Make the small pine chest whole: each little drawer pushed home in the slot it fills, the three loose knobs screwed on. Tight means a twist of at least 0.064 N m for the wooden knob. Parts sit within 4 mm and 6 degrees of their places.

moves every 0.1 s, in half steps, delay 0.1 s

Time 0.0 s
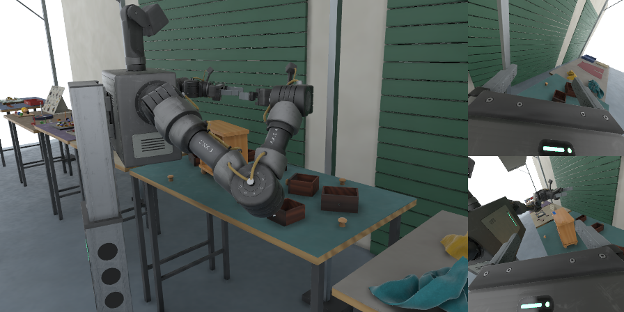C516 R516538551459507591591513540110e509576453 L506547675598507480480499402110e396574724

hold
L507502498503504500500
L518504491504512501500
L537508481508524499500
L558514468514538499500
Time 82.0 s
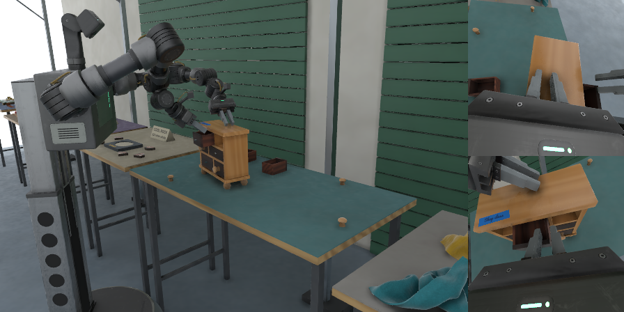C516 R465582645568564536546501411018e444495583 L493580659530563428408500462018e427531753

R439508516
R447526519498502500500
R467550514
R491564509
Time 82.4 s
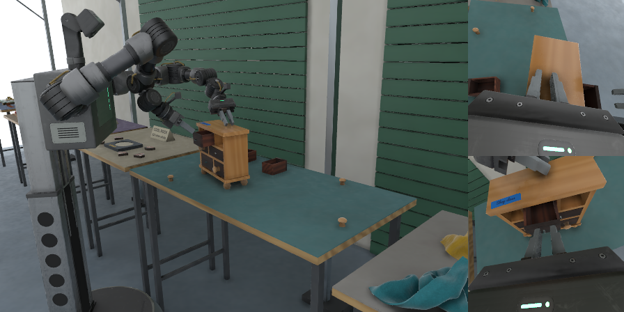C516 R453584648568564535546500411018e436491598 L493580659530563428408500462018e427531753

R511564509
R525548510
R535528516
R543512521
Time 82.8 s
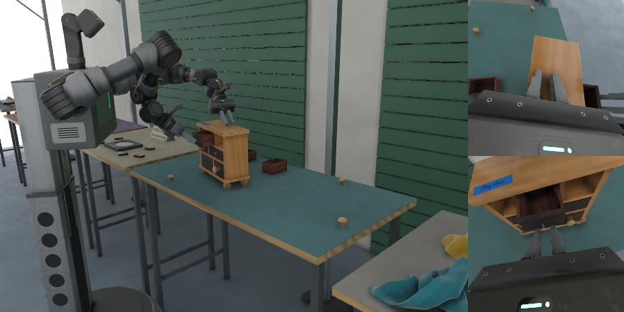C516 R455595650568564535546500411018e438501605 L493580659530563428408500462018e427531753

R551504525e524516461
R556502528e520516465
R556502526e518516469
R549504523e516516475
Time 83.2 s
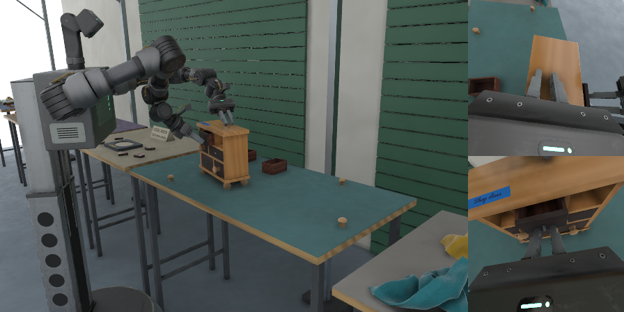C516 R464596655568565535545500411018e443505599 L493580659530563429408501462018e427531753

R539502519e511512483
R529502514e507508488
R519500509
hold
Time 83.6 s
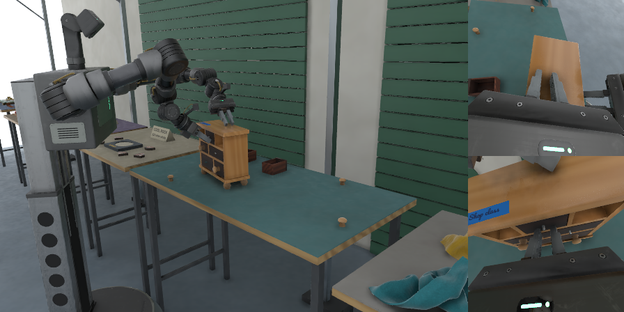C516 R470597658568565535546500411018e445508595 L493580659530563428408501462018e427531753

R508500503502500498500
hold
hold
R496494498500500500500 L502498502
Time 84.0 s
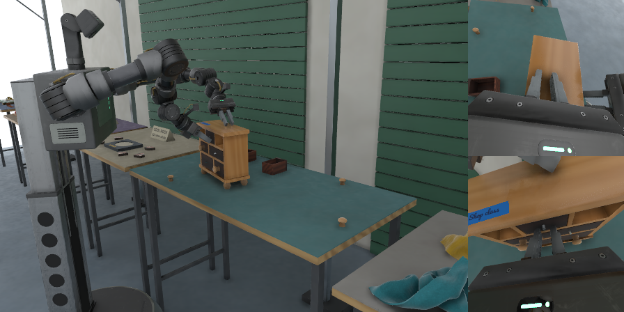C516 R470597658568564535546500411018e445508595 L493580659530563429408501462018e427531753

R483488491 L502480502
R473484486 L506458502
R469482484 L508450505500500500500
R479486489 L525470518498498500500
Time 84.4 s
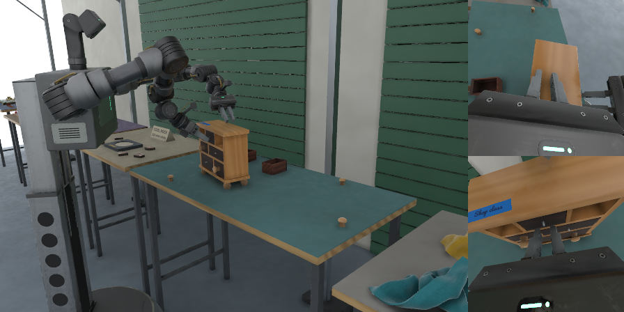C516 R467594656568564535546500411018e444505596 L494575660530564429408500462018e427528752

R490494495 L546500533494496500503
L575538551490490499500
L590564562488484497505
L588586566486480495500
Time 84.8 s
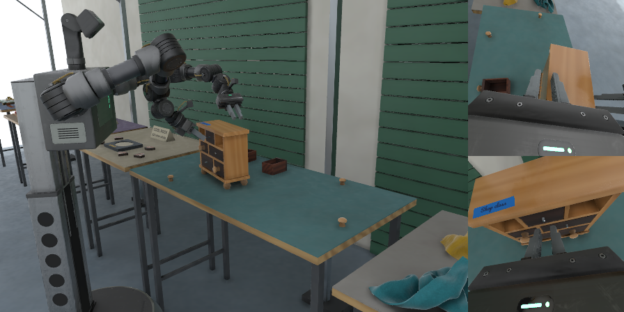C516 R465593655568564535546500411018e443503597 L505577667533561428410498457023e427529752

L576596561488478493503
L563610554490478493500
L553620545490478493500
L544630537492480494500
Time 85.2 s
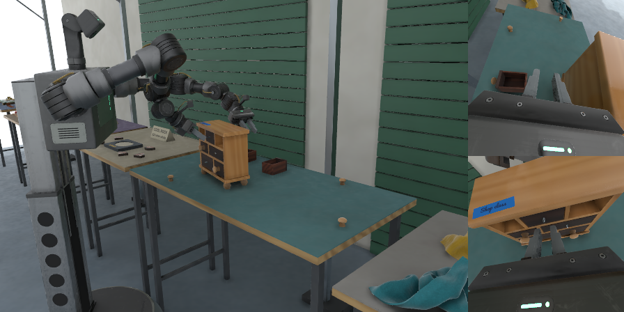C516 R465593655568564535546500411018e443503597 L519597679545553429416498445026e429544751

L536628528496482494500
L529610514500486494500
L526584500502490496500
L523556485
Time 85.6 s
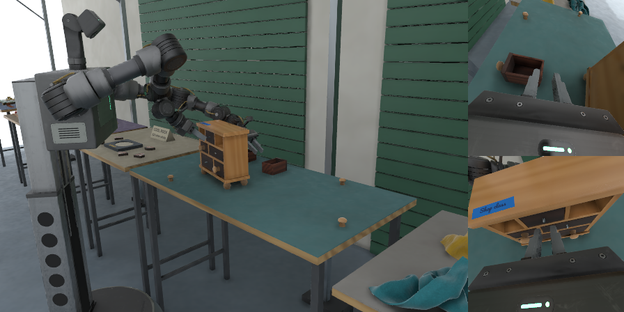C516 R465593656568564535546500411018e443503597 L527621684554550433422499437026e429561745

L521534477
L513516483500498500500
hold
hold
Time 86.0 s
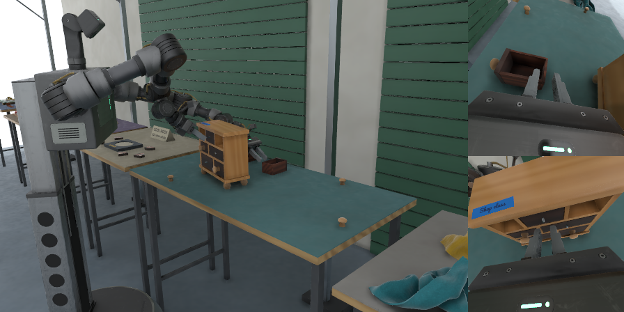C516 R465593655568564535546500411018e443503597 L530627681556550434424500436026e432566737

hold
L500500500
hold
R498500498
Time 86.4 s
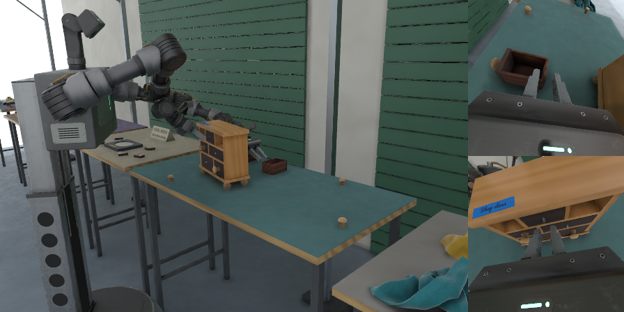C516 R465593655568564535546500411018e443503597 L530627681556550434424500435026e432566737

hold
R498498500
hold
hold
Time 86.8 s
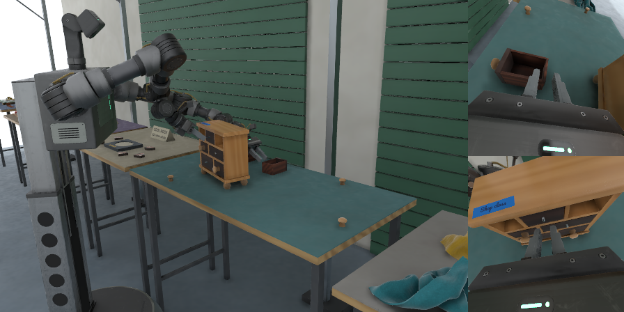C516 R465593655568564535546500411018e443503597 L530627681556550434424500435026e432567737

hold
L507506490
L515514483500500498500
L522520471
R500500498 L524524469
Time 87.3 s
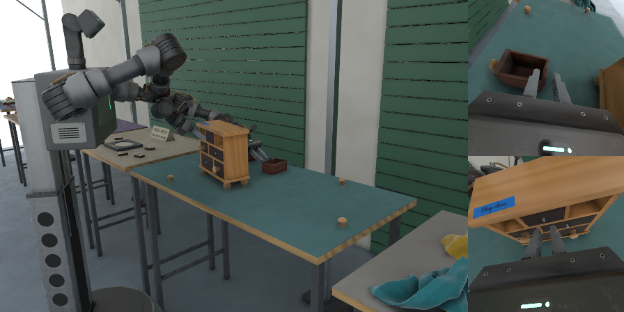C516 R465593655568564535546500411018e443503597 L531628679556550434424500435026e433567734

L524522469
L519518477
L511508487
hold
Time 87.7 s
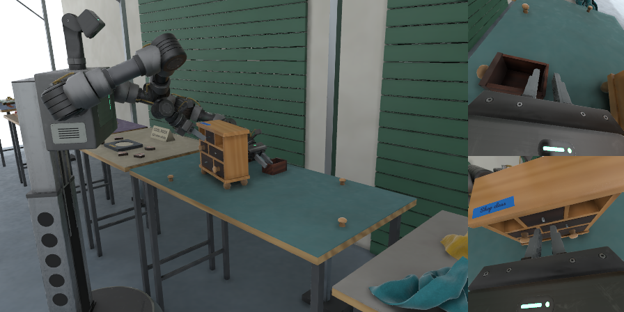C516 R465593655568564535546500411018e443503597 L536632674556550434424500436026e437571722

hold
L500500502500500500474
hold
hold
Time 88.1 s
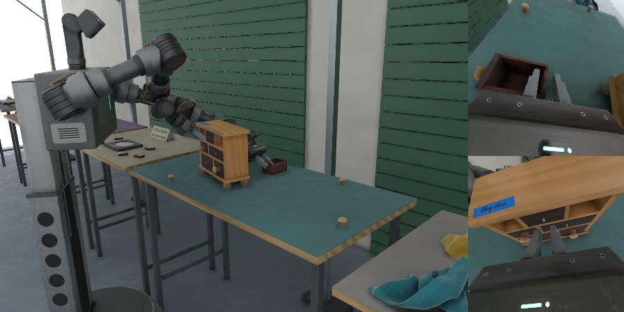C516 R465593655568564535546500411018e443503597 L537633673556550434424500435026e437571721

hold
hold
L500498500
hold
hold
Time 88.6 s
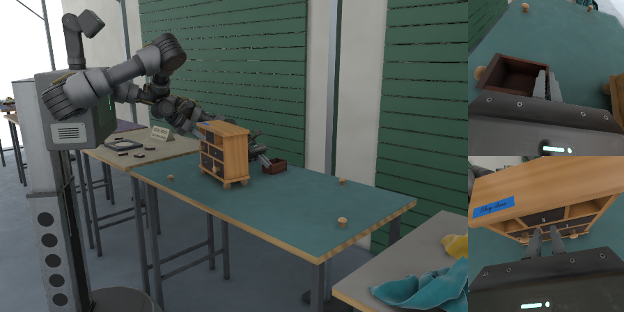C516 R465593655568564535546500411018e443503597 L537633673556550434424500435005e437571721

hold
hold
L500498498
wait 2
L498498500
hold
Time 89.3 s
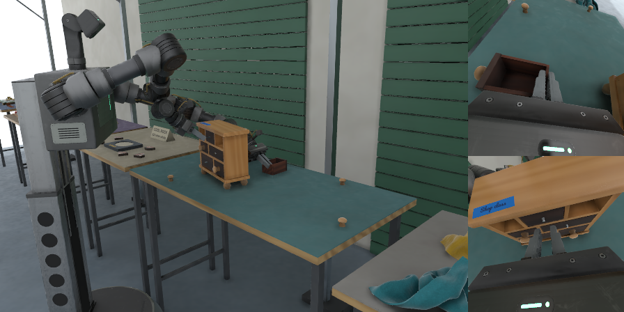C516 R465593655568564535546500411018e443503597 L537633673556550434424500435005e437571721

hold
R492494499498496502500 L500482500
R482486499496492506500 L500464500
R468472496491484509500 L496436500500502500500
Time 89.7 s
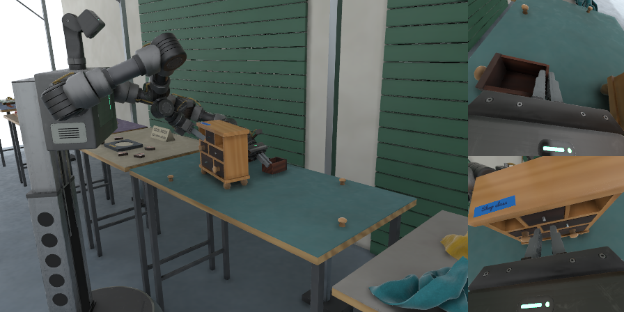C516 R464592655567565536547500412018e443503596 L537631673556550434424500435005e437570722

R454460495489478513500 L488416499500508500500
R442450490487468517500 L482390503500516500500
R435446488485458519500 L470376502500522500500
R435444484485452517500e496458406 L460368503500526500500
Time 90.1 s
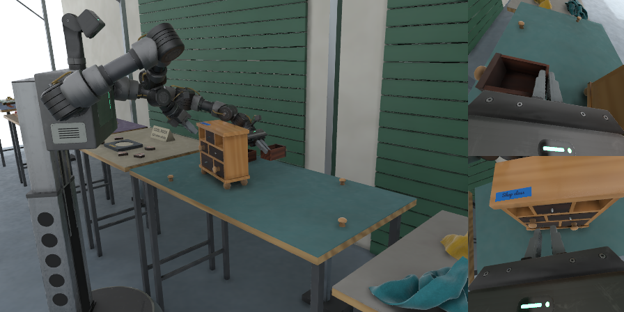C516 R454584654553574541562498422018e443495587 L534613674552550430420500441005e437560731

R435446482489448513503 L448370503500530500500
R441448478493446510500 L432374502500536500500
R447450477496446508500 L420384503500540500500
R456452473500446504500 L406394502500542500500
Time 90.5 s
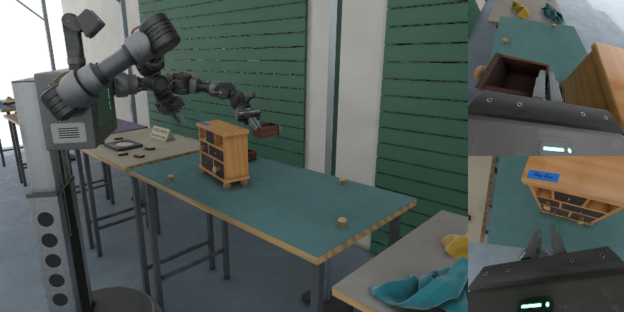C516 R442573650531581550586499449021e442489567 L523587674536550421409501459005e434543742

R460454469504444502500 L394404501500546500500
R466456468508444503500 L380416498500550502500
R472458468510444501503e492530401 L372428496500552502500
R478462467512446499500 L362442491500554500500
